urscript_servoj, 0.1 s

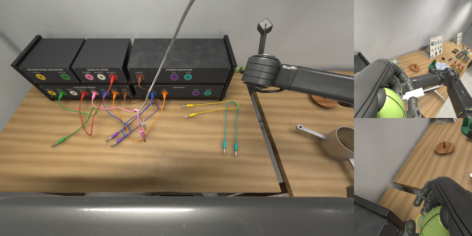R joints 80 53 -87 125 -147 100 -12, 523 -244 268, 71 23 -67, 17 -97 -17, 14, tips 17 27 106, 17 68 108, 6 44 74, -10 40 66, -22 39 59. L joints 130 45 -83 123 125 -39 79, 268 -50 586, -42 -73 -54, -87 50 0, 0, tips 17 -36 106, 19 -56 107, 7 -45 62, -10 -43 55, -22 -42 50. Torso joints 446. Base. Head 0 58. Camera 91 0 640, 52 0 -85, 0 -100 0
servoj([1.4047, 0.9186, -1.5157, 2.1736, -2.5696, 1.7375, -0.2087]) # right
rq_move(217) # right
set_thumb([0.017, 0.027, 0.106]) # right
set_index([0.017, 0.068, 0.108]) # right
set_middle([0.006, 0.044, 0.074]) # right
set_ring([-0.010, 0.040, 0.066]) # right
set_little([-0.022, 0.039, 0.059]) # right
servoj([2.2752, 0.7939, -1.4413, 2.1407, 2.1834, -0.6739, 1.3745]) # left
rq_move(255) # left
set_thumb([0.017, -0.036, 0.106]) # left
set_index([0.019, -0.056, 0.107]) # left
set_middle([0.007, -0.045, 0.062]) # left
set_ring([-0.010, -0.043, 0.055]) # left
set_little([-0.022, -0.042, 0.050]) # left
set_torso([0.446])
set_base([0.000, 0.000, 0.0000])
set_head([0.0018, 1.0171])

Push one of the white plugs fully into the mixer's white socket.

set_thumb([0.017, 0.026, 0.106]) # right
set_little([-0.022, 0.040, 0.058]) # right
servoj([2.2760, 0.7933, -1.4415, 2.1402, 2.1837, -0.6743, 1.3744]) # left
rq_move(254) # left
set_thumb([0.022, -0.062, 0.087]) # left
set_index([0.027, -0.025, 0.080]) # left
set_little([-0.021, -0.042, 0.050]) # left
set_base([0.000, 0.000, -0.0002])
